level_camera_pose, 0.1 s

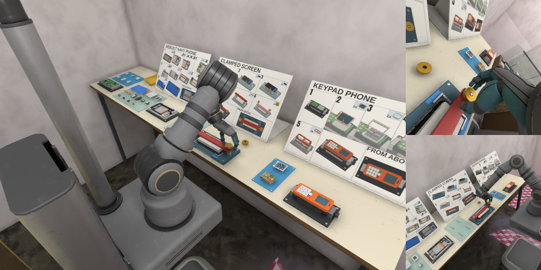R 50 615 761, 0 100 0, 72 0 -69, 38, tips 13 14 104, 20 64 105, 6 65 106. Base. Camera 680, -5 59 81, 100 9 0
R512654440500600500572500431038t500500500i500500500m500500500 B500500500

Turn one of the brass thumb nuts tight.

R512654440500600500598500481038
